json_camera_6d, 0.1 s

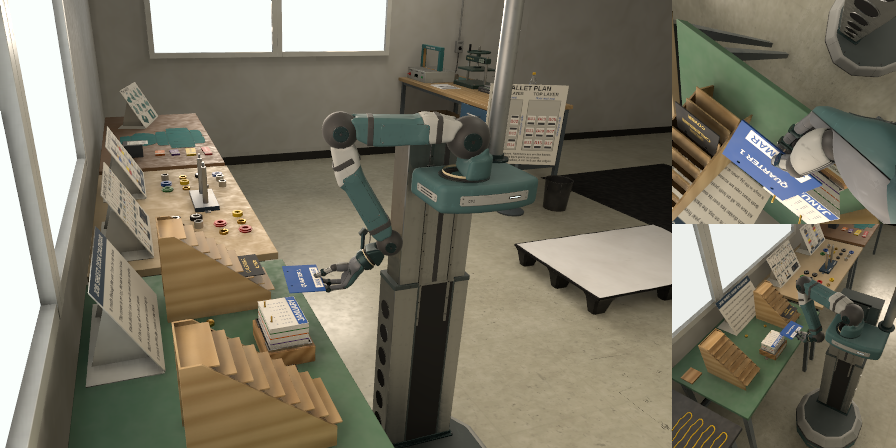R -52 158 1654, -99 6 -9, 1 87 49, 0, tips 15 41 123, 21 54 124, 4 53 124. Base. Camera 1750, 2 -92 -38
{"arm": {"position": [-0.052, 0.158, 1.654], "rotation": [-0.112, -0.487, 0.867, 0.007, 0.872, 0.490], "gripper": 0.000, "thumb": [0.015, 0.041, 0.123], "index": [0.021, 0.054, 0.124], "middle": [0.004, 0.053, 0.124]}, "base": [0.000, 0.000, 0.000]}

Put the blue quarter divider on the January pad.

{"arm": {"position": [-0.053, 0.157, 1.654], "rotation": [-0.112, -0.486, 0.867, 0.007, 0.872, 0.489], "gripper": 0.000, "thumb": [0.015, 0.058, 0.116], "index": [0.020, 0.045, 0.120], "middle": [0.004, 0.048, 0.122]}, "base": [0.048, 0.000, 0.000]}
